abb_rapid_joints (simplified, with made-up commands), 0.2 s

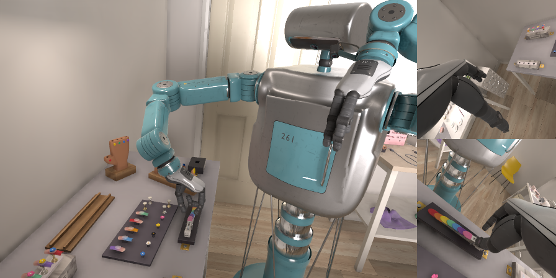R joints 85 48 -97 93 120 -68 -87, 424 -185 79, 0 1 -100, -51 86 0, 10, tips 15 29 124, 15 65 125, 6 43 74. L joints 113 39 -61 130 86 -112 86, 385 139 393, 0 0 -100, -100 0 0, 96, tips 15 12 123, 21 -106 124, 4 -106 125. Torso joints 302. Base. Camera 900 227 532, -74 -57 -35, -63 77 7
T_ROB_R: MoveAbsJ [85.4,47.7,-96.6,92.7,119.6,-68.0,-86.8], v10, fine, tool0;
T_ROB_R: g_MoveTo 10.1;
T_ROB_R: Set_thumb [15.1,28.9,124.2];
T_ROB_R: Set_index [15.0,64.7,125.1];
T_ROB_R: Set_middle [6.1,43.4,74.2];
T_ROB_L: MoveAbsJ [112.6,39.0,-61.2,130.0,86.0,-111.9,86.0], v10, fine, tool0;
T_ROB_L: g_MoveTo 96.0;
T_ROB_L: Set_thumb [15.2,12.0,123.1];
T_ROB_L: Set_index [21.2,-105.7,124.2];
T_ROB_L: Set_middle [4.1,-106.2,125.3];
Set_torso [301.7];
Set_base [0.0,0.0,0.0];

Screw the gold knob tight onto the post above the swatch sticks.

T_ROB_R: MoveAbsJ [86.1,47.8,-96.5,93.3,119.6,-68.7,-85.8], v30, fine, tool0;
T_ROB_R: Set_thumb [14.6,28.8,124.3];
T_ROB_R: Set_index [14.6,65.3,125.2];
T_ROB_R: Set_middle [6.1,43.4,73.5];
T_ROB_L: MoveAbsJ [113.1,39.2,-61.7,130.0,86.2,-111.5,86.0], v10, fine, tool0;
Set_base [0.2,0.0,0.0];
